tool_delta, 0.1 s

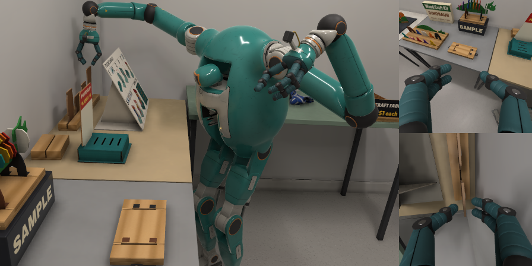R -502 327 1655, -9 100 0, -99 -9 -5, 24, tips 0 -22 145, 12 19 147, -12 19 146. L 186 209 857, -68 64 -35, -39 8 92, 53, tips 0 36 145, 12 -34 147, -12 -34 146. Base. Camera 528, 3 37 93, 100 -7 0

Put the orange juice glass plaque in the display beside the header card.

R502507511509500500499t500500500i500500500m500500500 L500500500500500500501t500500500i500500500m500500500 B500500500
